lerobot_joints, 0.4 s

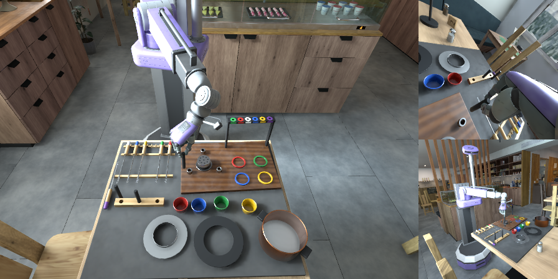R joints -37 82 84 -38 -78 89, 588 265 173, 1 0 -100, 70 -72 1, 0, tips 15 39 122, 16 62 122, 7 32 71, -8 28 64, -17 31 57. Torso joints 697. Base. Camera 1129 448 841, -68 -11 -72, -19 98 3
{"j1.pos": -36.6, "j2.pos": 81.5, "j3.pos": 84.0, "j4.pos": -37.9, "j5.pos": -78.4, "j6.pos": 89.4, "grip.pos": 0, "thumb_x.pos": 14.6, "thumb_y.pos": 38.7, "thumb_z.pos": 121.5, "index_x.pos": 15.8, "index_y.pos": 61.8, "index_z.pos": 122.1, "middle_x.pos": 6.7, "middle_y.pos": 32.0, "middle_z.pos": 71.3, "ring_x.pos": -7.8, "ring_y.pos": 28.4, "ring_z.pos": 64.4, "little_x.pos": -17.1, "little_y.pos": 30.9, "little_z.pos": 56.7, "t1.pos": 696.9, "forward.pos": 0.0, "left.pos": 0.0, "turn_left.pos": 0.0}

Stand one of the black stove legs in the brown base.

{"j1.pos": -38.8, "j2.pos": 81.3, "j3.pos": 75.3, "j4.pos": -37.7, "j5.pos": -79.4, "j6.pos": 90.5, "grip.pos": 0, "thumb_x.pos": 16.0, "thumb_y.pos": 52.5, "thumb_z.pos": 115.7, "index_x.pos": 17.9, "index_y.pos": 48.0, "index_z.pos": 118.2, "middle_x.pos": 6.6, "middle_y.pos": 31.6, "middle_z.pos": 71.5, "ring_x.pos": -8.0, "ring_y.pos": 28.4, "ring_z.pos": 62.9, "little_x.pos": -16.0, "little_y.pos": 30.1, "little_z.pos": 58.4, "t1.pos": 696.9, "forward.pos": 0.0, "left.pos": 0.0, "turn_left.pos": 0.0}
